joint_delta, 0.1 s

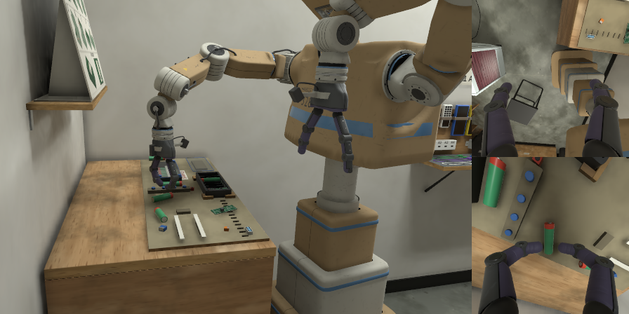R joints 97 3 -123 52 -66 25 36, 499 -174 45, -1 1 -100, -30 95 2, 22, tips 0 -20 130, 0 19 131. L joints 140 40 -112 136 -71 33 -86, 280 255 232, 0 0 -100, 0 -100 0, 126, tips 0 75 146, 0 -74 147. Torso joints 500. Base. Camera 757 848 413, -42 -88 -25, -91 42 4

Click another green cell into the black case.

R488482483471508504487501t500500500i500500500 L500501500500500500499500 B500500500
